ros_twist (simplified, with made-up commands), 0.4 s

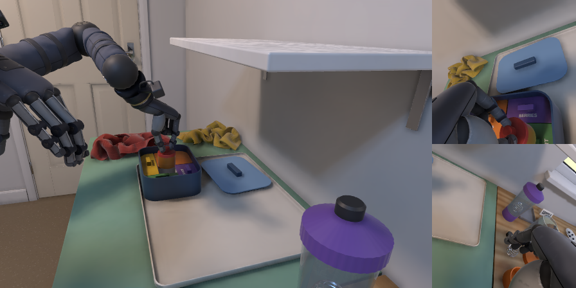R 373 7 255, 0 0 -100, 100 0 0, 96, tips 15 -12 123, 21 106 124, 4 106 125, -13 107 122, -28 104 102. L 476 337 134, 1 0 -100, -62 -78 0, 3, tips 15 -32 124, 16 -57 126, 6 -44 65, -10 -41 57, -22 -41 52. Camera 634 -342 412, -4 93 -36, 100 6 3

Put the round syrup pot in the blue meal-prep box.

right_twist: {linear: {x: 0.000, y: 0.000, z: 0.000}, angular: {x: 0.00, y: 0.00, z: 0.00}}
right_gripper: {position: 0.096}
right_thumb: {thumb_x: 0.000, thumb_y: 0.000, thumb_z: 0.000}
right_index: {index_x: 0.000, index_y: 0.000, index_z: 0.000}
right_middle: {middle_x: 0.000, middle_y: 0.000, middle_z: 0.000}
right_ring: {ring_x: 0.000, ring_y: 0.000, ring_z: 0.000}
right_little: {little_x: 0.000, little_y: 0.000, little_z: 0.000}
left_twist: {linear: {x: -0.022, y: 0.080, z: -0.001}, angular: {x: 0.01, y: 0.01, z: 0.30}}
left_gripper: {position: 0.000}
left_thumb: {thumb_x: 0.000, thumb_y: 0.000, thumb_z: 0.000}
left_index: {index_x: 0.000, index_y: 0.000, index_z: 0.000}
left_middle: {middle_x: 0.000, middle_y: -0.003, middle_z: -0.004}
left_ring: {ring_x: -0.002, ring_y: -0.002, ring_z: -0.002}
left_little: {little_x: -0.001, little_y: -0.003, little_z: -0.003}
